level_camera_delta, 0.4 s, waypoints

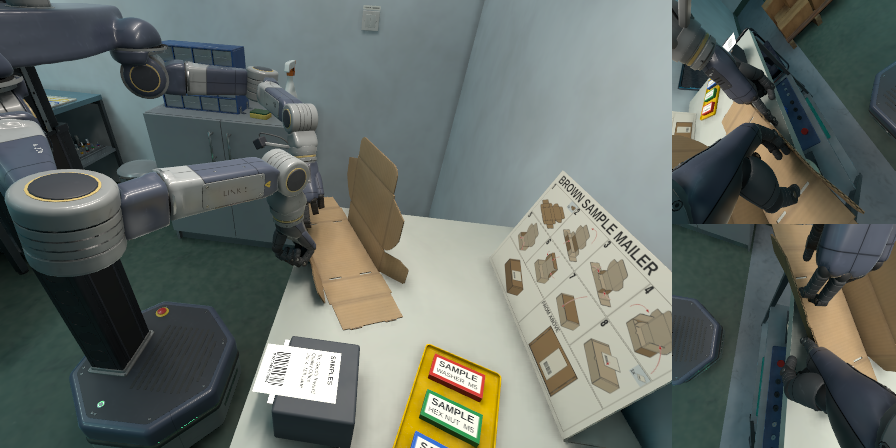R -98 486 524, -33 86 -40, 50 52 69, 0, tips 32 83 88, 20 147 92, 5 40 64, -10 38 59, -21 38 54. L -52 461 717, 13 96 27, -5 -26 96, 43, tips 15 -18 124, 24 -76 125, 6 -76 125, -10 -40 66, -21 -39 59. Base. Camera 1319, 3 56 83, 100 -6 0

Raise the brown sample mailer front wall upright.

R500503499499500501500t500500500i500500500m500500500r500500500l499500500 L500506500500500500501t500500500i500500500m500500500r500500499l500500501 B500500500
